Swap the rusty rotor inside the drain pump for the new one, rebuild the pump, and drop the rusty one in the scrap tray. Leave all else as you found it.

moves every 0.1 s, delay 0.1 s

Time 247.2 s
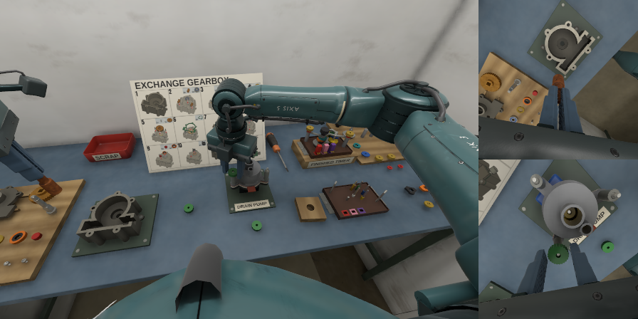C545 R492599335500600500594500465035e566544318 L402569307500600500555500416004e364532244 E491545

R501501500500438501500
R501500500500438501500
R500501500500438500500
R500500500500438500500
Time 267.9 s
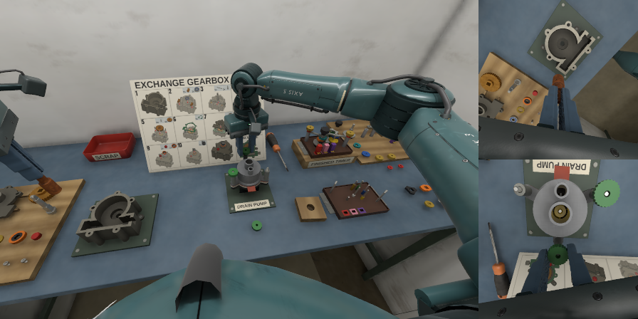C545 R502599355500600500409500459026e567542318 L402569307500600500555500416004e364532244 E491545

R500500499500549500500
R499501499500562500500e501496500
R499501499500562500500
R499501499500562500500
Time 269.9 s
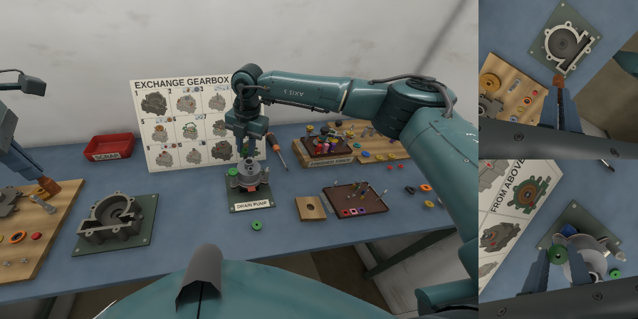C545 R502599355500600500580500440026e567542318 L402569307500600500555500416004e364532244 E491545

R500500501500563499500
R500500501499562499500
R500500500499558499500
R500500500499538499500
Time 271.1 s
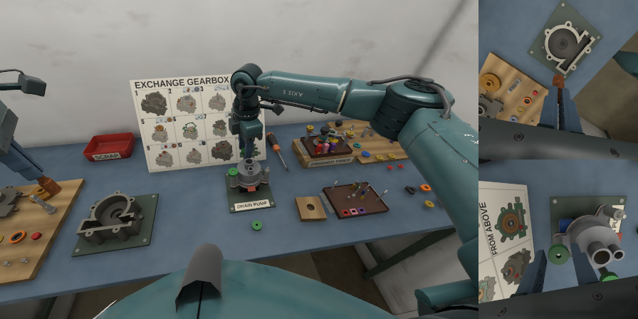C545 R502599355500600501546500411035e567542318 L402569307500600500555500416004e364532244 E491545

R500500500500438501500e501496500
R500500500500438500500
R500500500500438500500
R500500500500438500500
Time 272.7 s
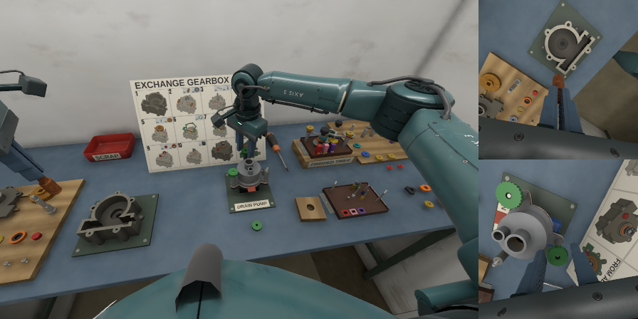C545 R502599355499600500423500564035e567543318 L402569307500600500555500416004e364532244 E491545

R500500500500438500500
R500501500500438501500
R500500500500438501500
R501500500500438501500
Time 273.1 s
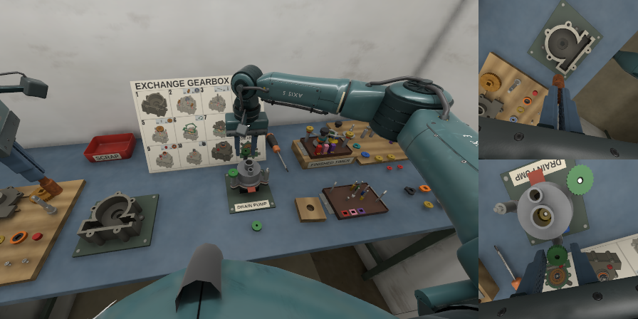C545 R502600355500600499402500482035e567543318 L402570307500600500555500416004e364532244 E491545

R500500500500442500500
R500500500500463500500
R500500500500485500500
hold
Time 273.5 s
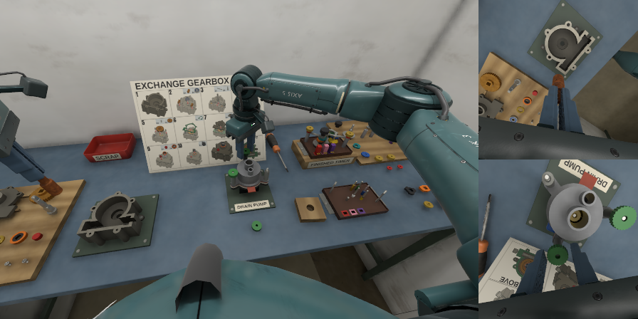C545 R502600355500600499433500425035e567543318 L402570307500600500555500416004e364532244 E491545

hold
R500500500500525500465
R500500500500549500500
R500500500500561499500
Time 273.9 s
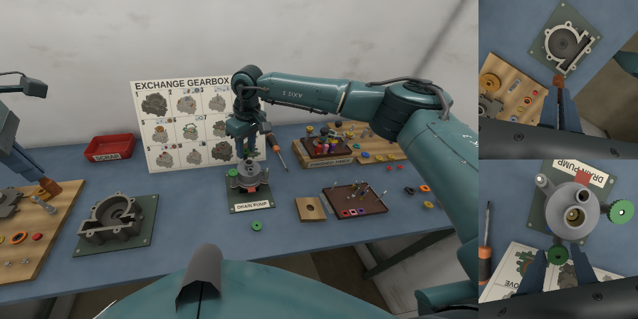C545 R502600355500600499419500442030e567543318 L402569307500600500555500416004e364532244 E491545

R500500499500562499500e501496500
R499500499500562499500
R499500499500562499500
R499500499500562499500
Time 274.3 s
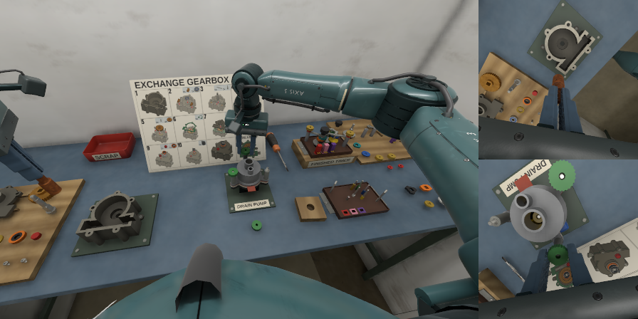C545 R502599355500600500403500526027e567541318 L402569307500600500555500416004e364532244 E491545

R499500499500562499500
R499500500500562499500
R499500500499562499500
R499500500499562499500
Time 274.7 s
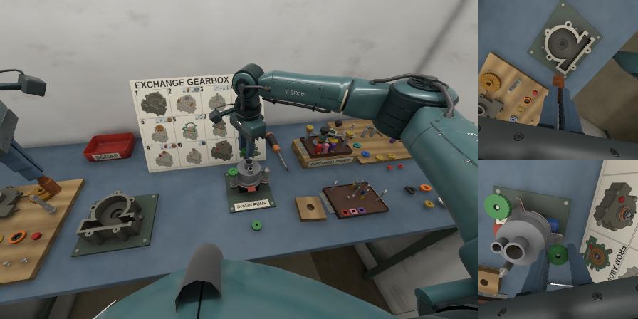C545 R502599356499600501458499591027e568541318 L402569307500600500555500416004e364532244 E491545

R499500500499562499500
R499500500499561499500
R499500500499562499500
R499500500499562500500
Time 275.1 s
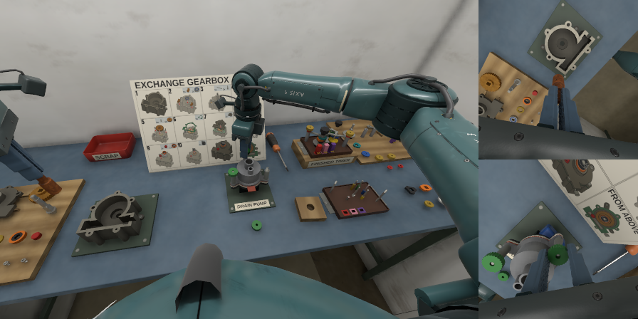C545 R502599355500600501544500590027e568542318 L402569307500600500555500416004e364532244 E491545

R499500500500562500500
R499499501500562500500
R499499501500562500500
R499499501500562499500
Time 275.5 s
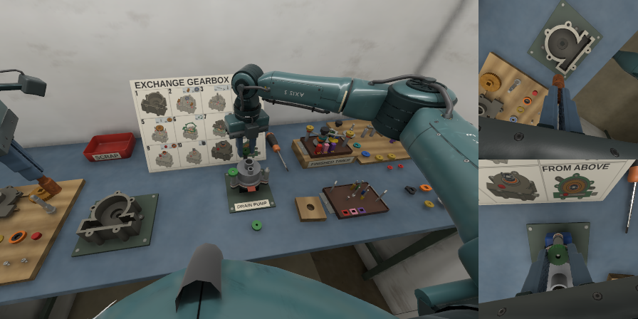C545 R502599355500600500597500523027e567542318 L402569307500600500555500416004e364532244 E491545

R499499501500562499500
R499499501500562499500
R500499501500562499500
R500499501500562499500
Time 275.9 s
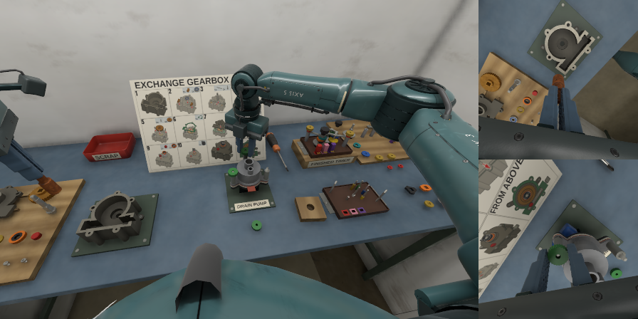C545 R502599355500600500579500439027e567542318 L402569307500600500555500416004e364532244 E491545

R500499501499562499500
R500499500499562499500e499497500
R500499500499558499500
R500499500499538499500
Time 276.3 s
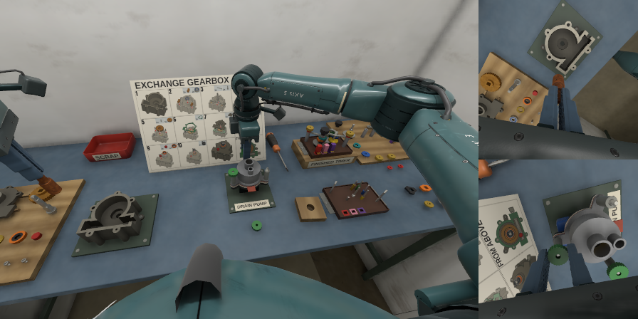C545 R502600355500600501503501400027e567543318 L402569307500600500555500416004e364532244 E491545

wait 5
R500498500
hold
hold
R500498500499476500510
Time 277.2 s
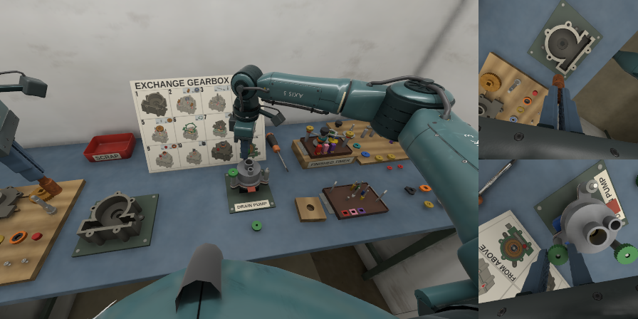C545 R502600355500600500481500402027e567542318 L402569307500600500555500416004e364532244 E491545

R500498500500451500508
R500498500500439500500
R500500499499439500500
R500501499499438500500
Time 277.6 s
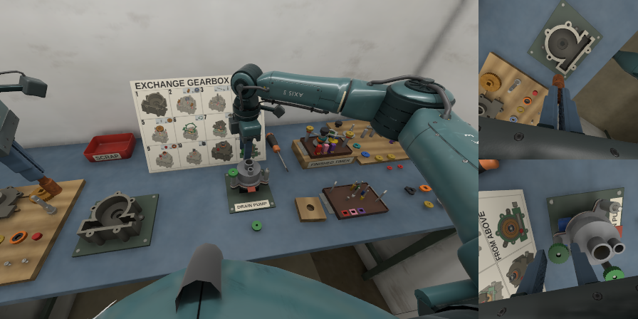C545 R502599356500600501535501406035e567542318 L402569307500600500555500416004e364532244 E491545

R500501500500438501500
R500501500500438501500
R501500500500438501500
R500500500500438500500
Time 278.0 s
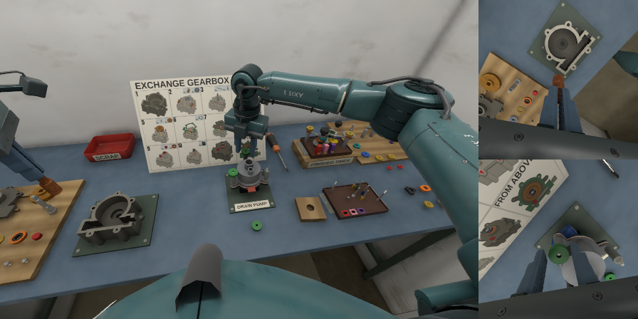C545 R502599355500600500595500468035e567543318 L402569307500600500555500416004e364532244 E491545

R500500500501438501500
R500500500500438501500
R500500500500438501500e501496500
R500500500500438500500
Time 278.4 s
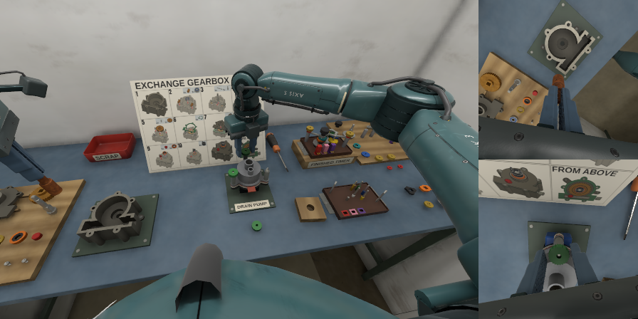C545 R502599355500600500585500553035e567543318 L402569307500600500555500416004e364532244 E491545

R500500500501438500500
R500500500500438501500
R500500500500438501500
R500500500500438501500
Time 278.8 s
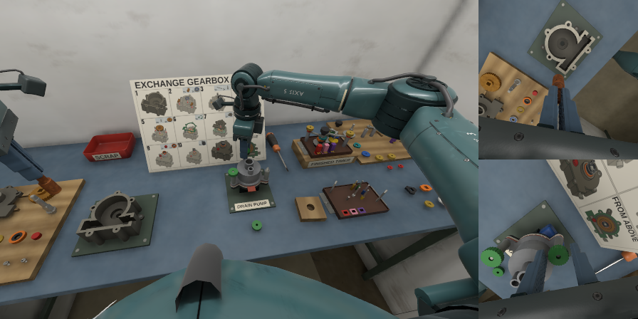C545 R502599355500600500513500599035e567541318 L402569307500600500555500416004e364532244 E491545

R500500500500438500500
R500500500500438500500
R500500500500438501500
R500500500500438501500
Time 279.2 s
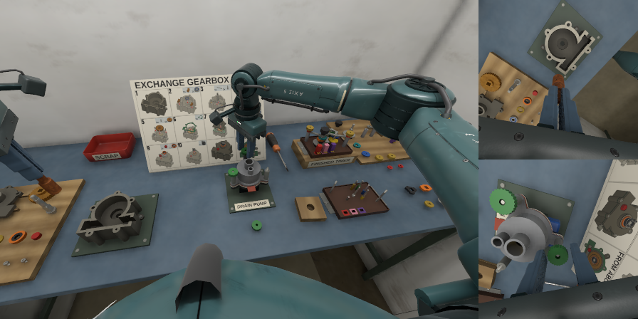C545 R502599355500600500432500573035e567542318 L402569307500600500555500416004e364532244 E491545

R500500499500438501500
R500500499500438500500
R500500500500438500500
R500500500500438501500e500496500
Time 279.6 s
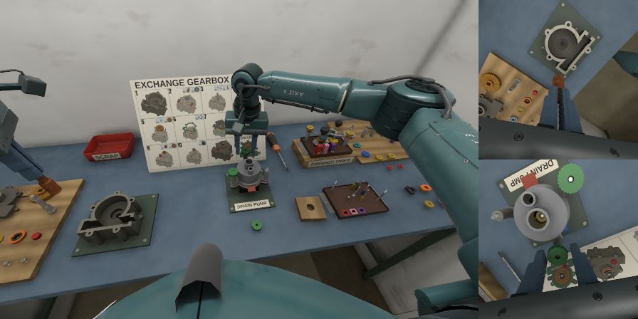C545 R502599355500600500400500493035e567542318 L402569307500600500555500416004e364532244 E491545

R500500500500443501500
R500499500500463500500
R500500500500485500500
hold
